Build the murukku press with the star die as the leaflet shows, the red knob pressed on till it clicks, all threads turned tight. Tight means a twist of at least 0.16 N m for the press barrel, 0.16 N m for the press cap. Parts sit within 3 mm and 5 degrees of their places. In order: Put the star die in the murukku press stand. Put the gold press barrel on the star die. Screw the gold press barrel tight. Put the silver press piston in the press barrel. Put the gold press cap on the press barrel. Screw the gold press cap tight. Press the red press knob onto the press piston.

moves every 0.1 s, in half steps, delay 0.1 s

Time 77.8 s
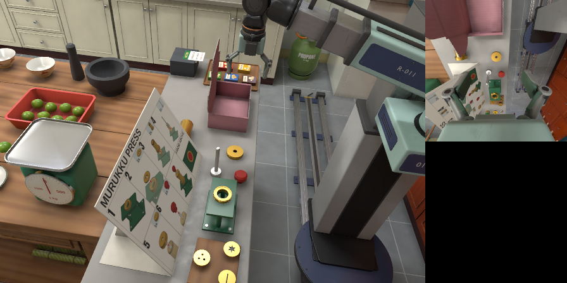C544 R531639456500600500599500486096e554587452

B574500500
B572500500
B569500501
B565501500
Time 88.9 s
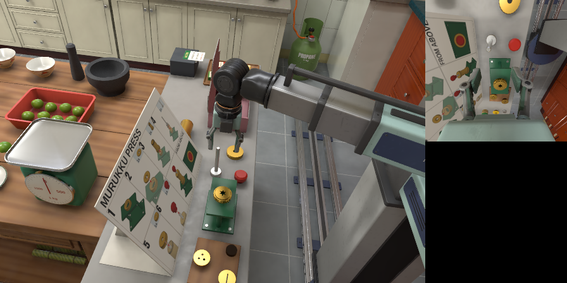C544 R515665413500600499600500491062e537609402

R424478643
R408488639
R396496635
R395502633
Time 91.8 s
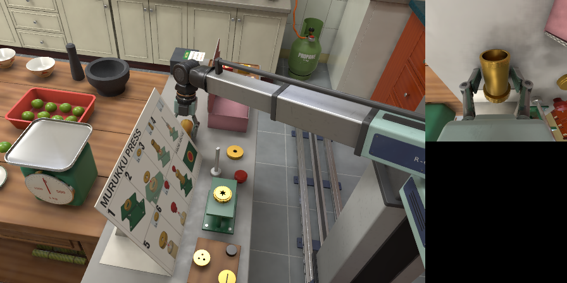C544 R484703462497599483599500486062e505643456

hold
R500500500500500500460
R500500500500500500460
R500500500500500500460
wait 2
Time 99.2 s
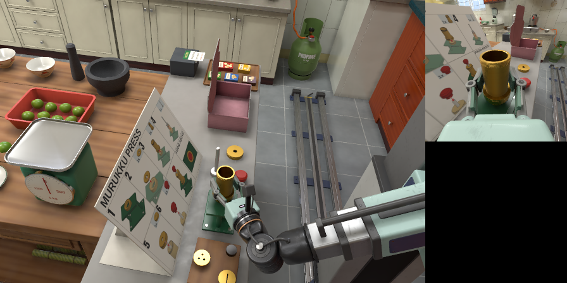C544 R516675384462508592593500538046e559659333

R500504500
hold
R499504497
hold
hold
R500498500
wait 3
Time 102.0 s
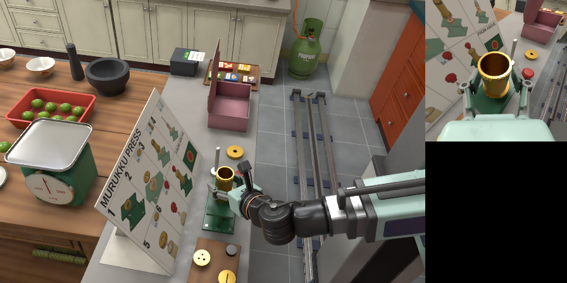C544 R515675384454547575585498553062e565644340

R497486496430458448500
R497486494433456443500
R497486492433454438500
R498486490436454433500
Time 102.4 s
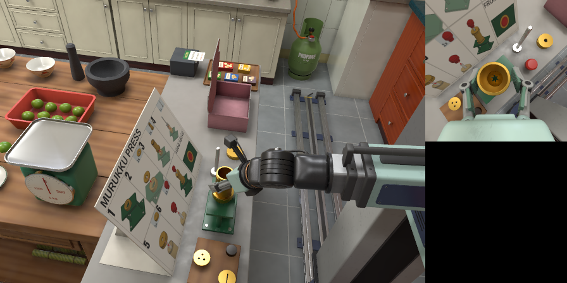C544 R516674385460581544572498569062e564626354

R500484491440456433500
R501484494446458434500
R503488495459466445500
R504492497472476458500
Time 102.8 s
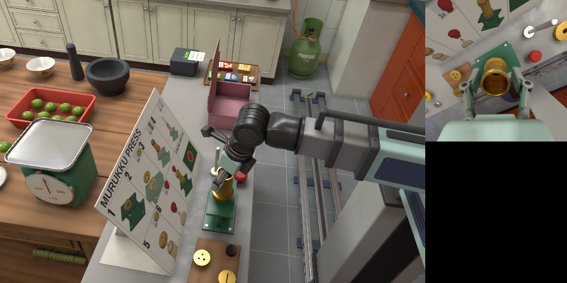C544 R516672384486598510554499584062e550616369

hold
R503498499493494487500
hold
hold
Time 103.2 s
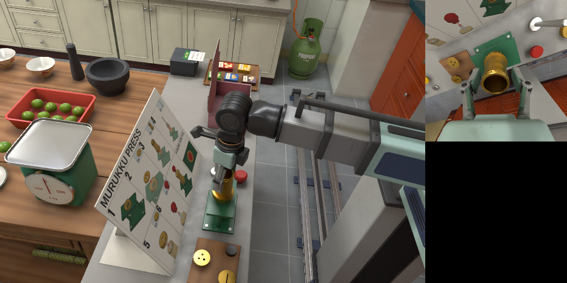C544 R516671383499600500548500588062e540614376

hold
R500500500500500500460
R500500500500500500460
R500500500500500500460
hold
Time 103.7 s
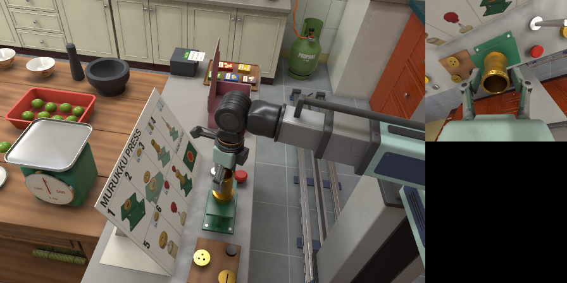C544 R516671383500600500547500588062e540614376

R500500500500500500460
R502500501500500500490
R502500501500504500490
R502502501500538500490
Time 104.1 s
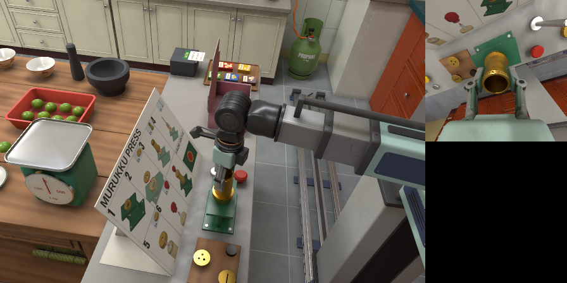C544 R516671383500600500547501588046e540614376

R502502501501584498500
R502502501501624498500
R502502501500648500500
R502502501500656500500
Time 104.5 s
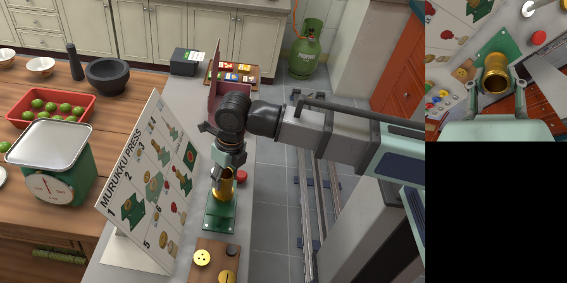C544 R516671383500600500579500562046e540614376

R502502501500660500500
R502502501498662499500
R500504500498662499500
R500504500498662499500
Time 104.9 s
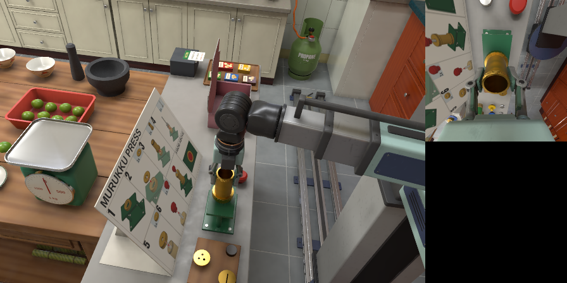C544 R516671383500600500599501484046e540614376

R500504500498662499500
R499504502499662497500
R499504502499662497500
R499504502499662497500
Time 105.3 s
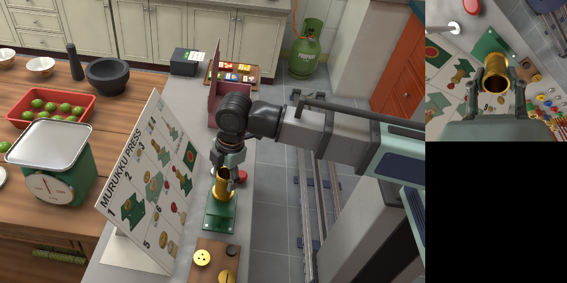C544 R516671383499600500553500415046e540614376

R499502502498662499500
R499502502498662499500
R499504502500662500500
R499504502500662500500
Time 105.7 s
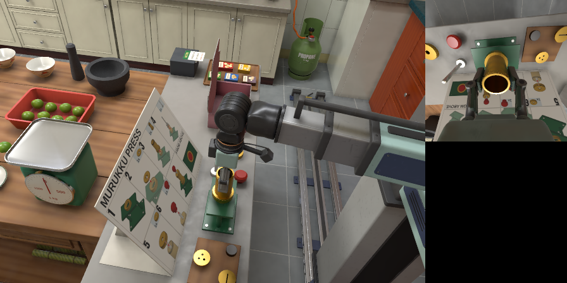C544 R516671383500600500472500404046e540614376

R499502502500662500500
R499502502500660500500
R499502502500660500500
R501502503500662500500
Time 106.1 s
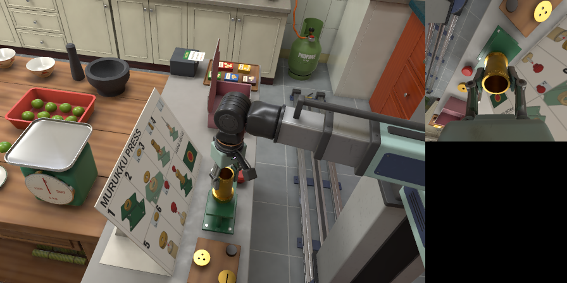C544 R516671383500600500410500457046e540614376

R501504503500662500500
R501504503500662500500
R501502503500662500500
R501502503500662500500
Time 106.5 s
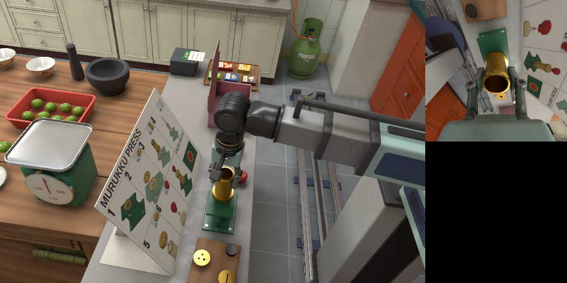C544 R516671383500600500408500538046e539614376

R501502503500662500500
R501502503500662500500
R501504503500658500500
R501502503500624500500
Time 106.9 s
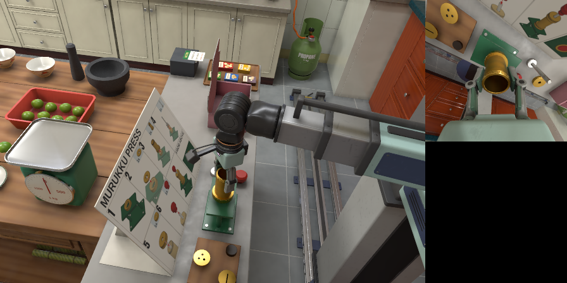C544 R516671383500600500467500595046e540614376

R501502503500578500500
hold
hold
hold
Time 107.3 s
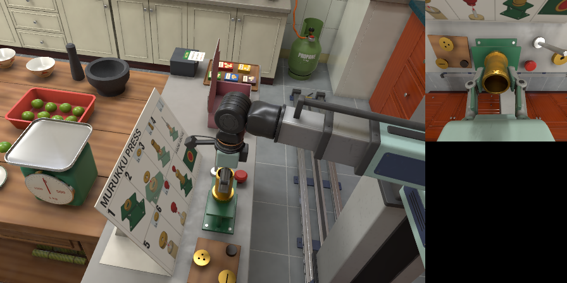C544 R516671383499600500510500599046e540614376

hold
R500500500
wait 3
R500500500500500500511
hold
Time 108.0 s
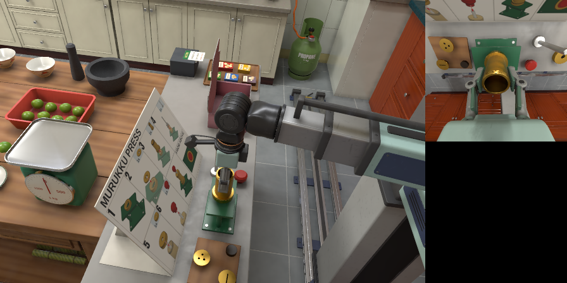C544 R516671383499600500512500599046e540614376

hold
hold
R500500500500498500500
R500500500500468500500
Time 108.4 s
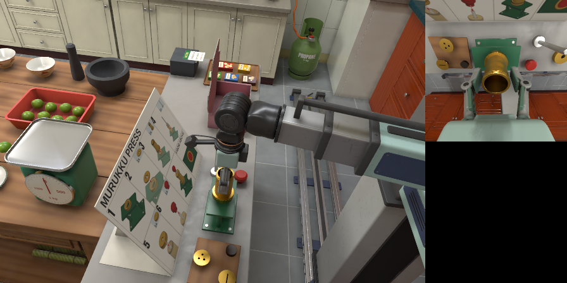C544 R516671383500600500512500599057e540614376

R502502501500420500500
R502502501500376500500
R502502501500348500500
R500500500500336500500
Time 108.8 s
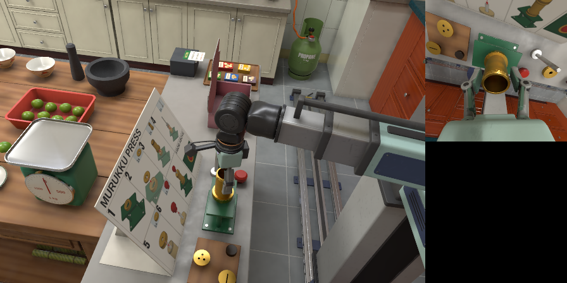C544 R516671383500600500472500596057e540614376

R500500500500332500500
R500500500500330500500
R500500500502328501500
R500500500502328501500
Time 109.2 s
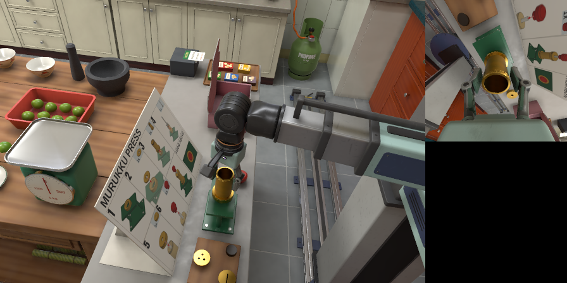C544 R516671383500600499409500541057e540614376

R500498500502328501500
R500498500500330500500
R500498500500330500500
R500500500500330500500
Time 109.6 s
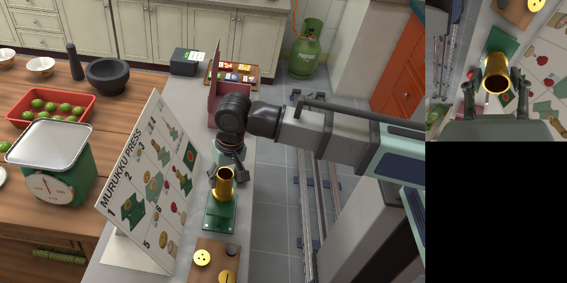C544 R516671383500600500411500454057e540614376

R500500500500328500500
R500500500500328500500
R500500500500328500500
R500500500500328500500
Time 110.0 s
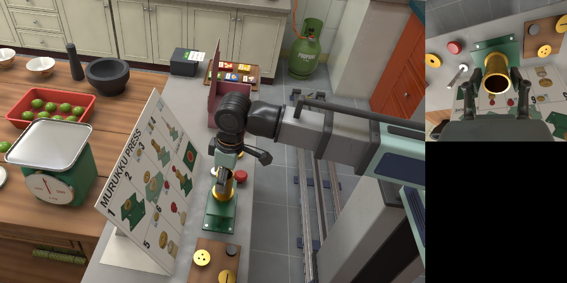C544 R516671383500600500480500402057e540614376

R500500500502330501500
R500500500502330501500
R500500500502330501500
R500500500500360500500
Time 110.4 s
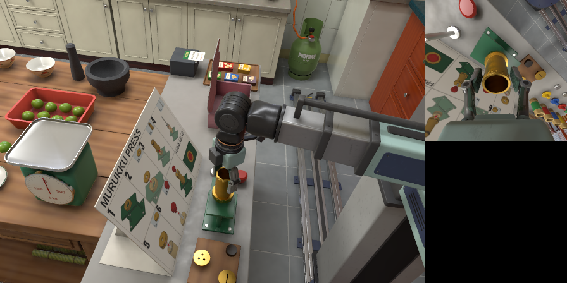C544 R516671383500600500563500423057e540614376

R498500499500408500460
R498500499500454500460
R500500500500482500460
hold
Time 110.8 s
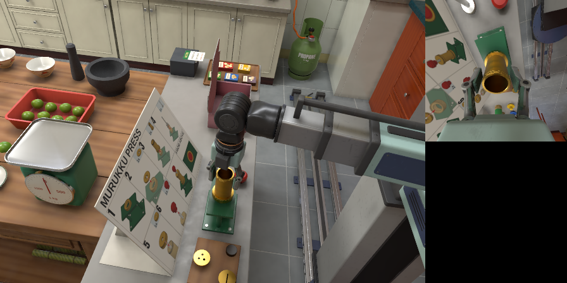C544 R516671383500600500593500463051e540614376

R500500500500498500460
R500500500500500500490
R500500500500500500490
R500500500500530500490
R500502500500578500500
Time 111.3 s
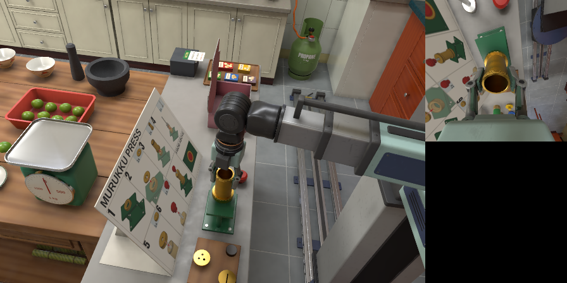C544 R516671383500600500593500464046e540614376

R500502500500624500500
R500502500500652500500
R500502500500664500500
R500502500500670500500
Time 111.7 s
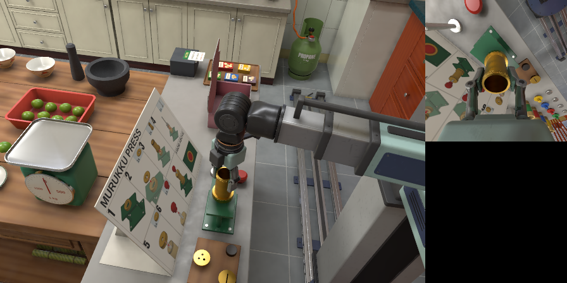C544 R516671383500600500557500418046e540614376

R500502500500672500500
R500502500500672500500
R500502500500670500500
R499502502500670500500
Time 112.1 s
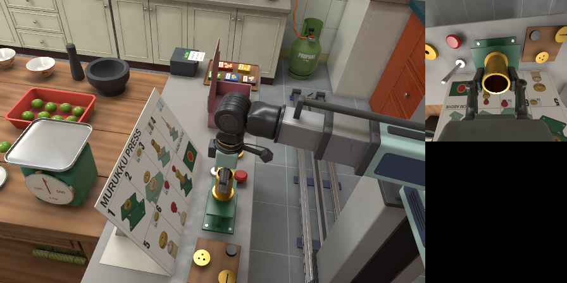C544 R516671383500600500472500404046e540614376

R499502502500670500500
R499502502500672500500
R500502500500672500500
R500502500500672500500
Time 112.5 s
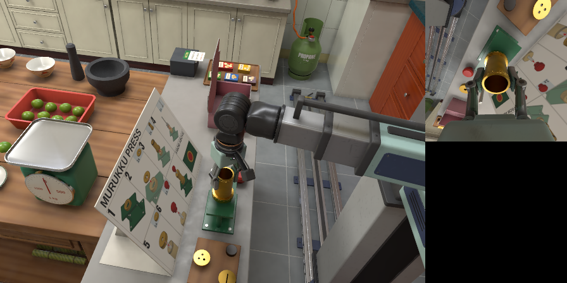C544 R516671383500600500408500462046e540614376

R500502500500672500500
R500502500500672500500
R500502500500670500500
R499502502500670500500
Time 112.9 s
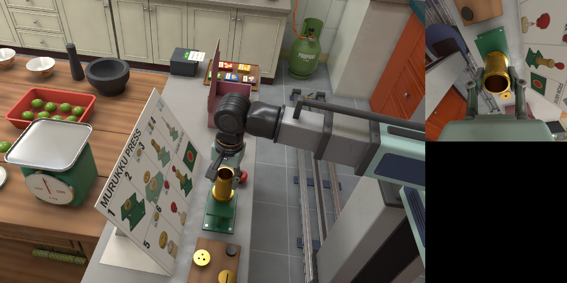C544 R516671383500600500412500548046e539614376

R500502500500670500500
R500502500500670500500
R500502500500640500500
R500502500500594500500
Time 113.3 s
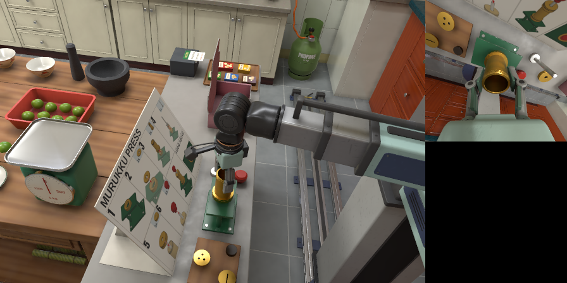C544 R516671383500600500481500598046e539614376

hold
hold
hold
hold
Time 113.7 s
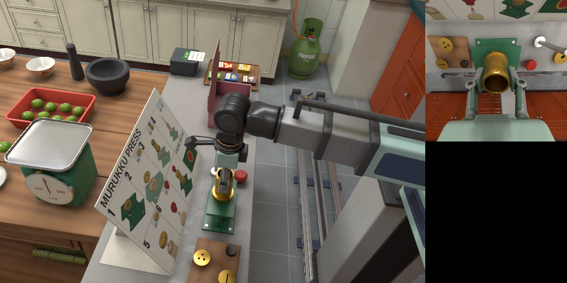C544 R516671383500600500511500599046e539614376

hold
R500502500500498500510
hold
hold
hold
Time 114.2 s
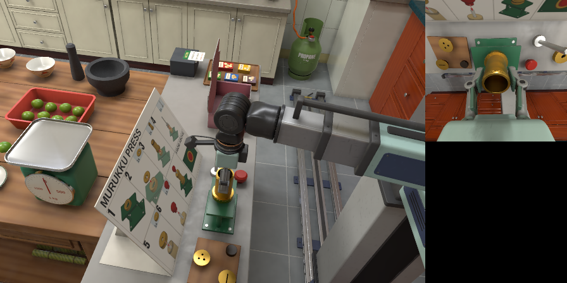C544 R516672383500600500512500599055e539614376

R500498500
R500498500500470500500
R500498500500422500500
R500500500500376500500
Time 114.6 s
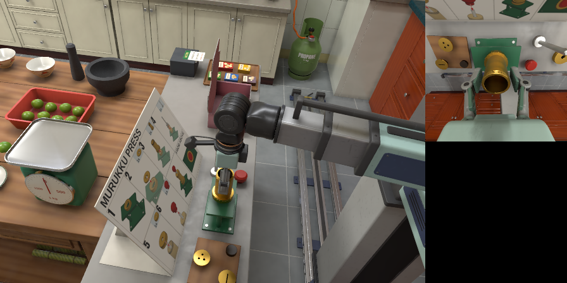C544 R516672383500600500509500600056e539614376

R500500500500346500500
R500500500500334500500
R500500500500330500500
R500500500500330500500
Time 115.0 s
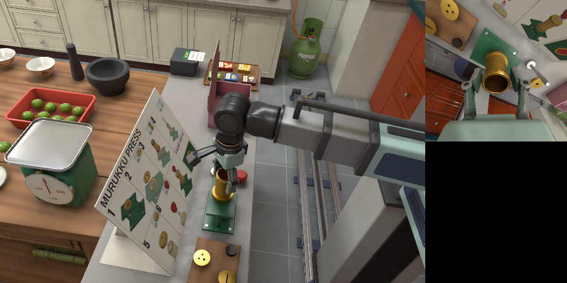C544 R516672383500600500443500582056e539614376

R500500500500330500500
R500500500500330500500
R500500500500328500500
R500500500500328500500
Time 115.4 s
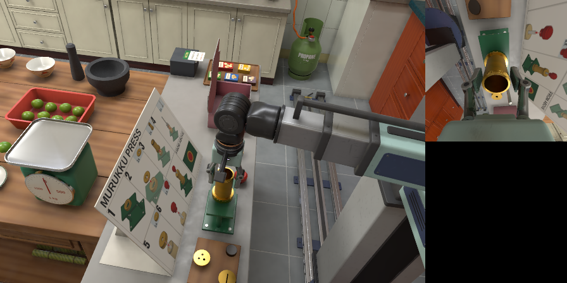C544 R516671383500600500400500508056e540614376

R500500500500328500500
R500500500500328500500
R500500500500330500500
R500500500500330500500
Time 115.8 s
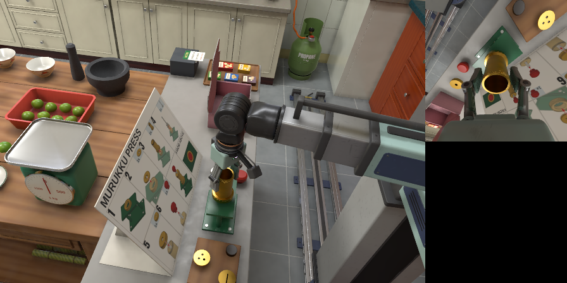C544 R516671383500600500431500427056e540614376

R500500500500330500500
R499500502500328500500
R500500500500328500500
R500500500500328500500
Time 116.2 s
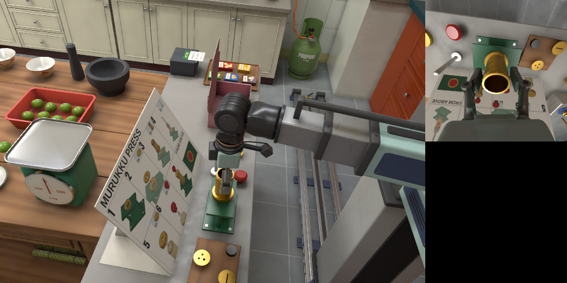C544 R516671383500600500513500401056e540614376

R500500500500330500500
R500500500500360500500
R500500500500408500460
R500500500500454500460
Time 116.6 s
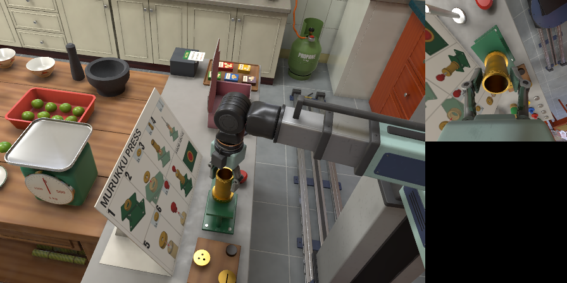C544 R516671383500600500584500446056e540614376

R500500500500482500460
R500500500500494500460
R500500500502498501490
R500500500502530501490
